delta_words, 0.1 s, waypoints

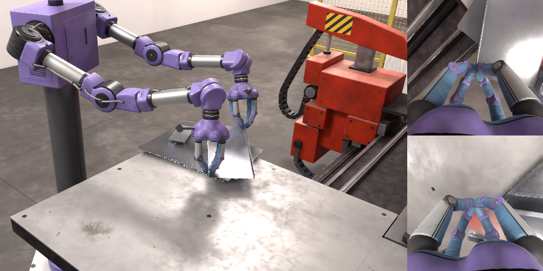R 50 827 1375, 1 97 -26, 70 18 69, 3, tips 0 -14 177, 11 -2 177, 0 9 176, -10 -1 179. L 204 827 1747, 11 93 -35, -59 -23 -77, 5, tips 0 13 177, 10 0 178, 2 -12 177, -9 1 175. Camera 898, 2 45 89, 100 -4 0

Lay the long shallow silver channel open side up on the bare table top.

R left 1 up 16 tipaway 0 close 3t500519488i475506483m499472480r532501475 L up 16 away 1 tipaway 0 close 5t500480487i471501477m496528481r526499481
